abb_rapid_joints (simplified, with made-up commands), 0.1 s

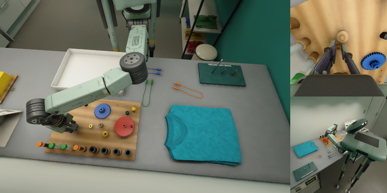R joints 14 103 99 75 75 85 -136, 610 -472 43, 0 1 -100, -75 66 1, 15. Torso joints 619. Base. Camera 875 -183 720, -42 14 -90, 33 95 0
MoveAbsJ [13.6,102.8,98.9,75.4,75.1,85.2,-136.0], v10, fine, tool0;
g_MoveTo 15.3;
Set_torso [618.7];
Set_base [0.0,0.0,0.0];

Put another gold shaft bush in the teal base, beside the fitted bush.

MoveAbsJ [13.0,104.6,97.6,75.5,73.8,86.8,-135.8], v80, fine, tool0;
g_MoveTo 0.0;
Set_base [0.1,0.1,0.0];
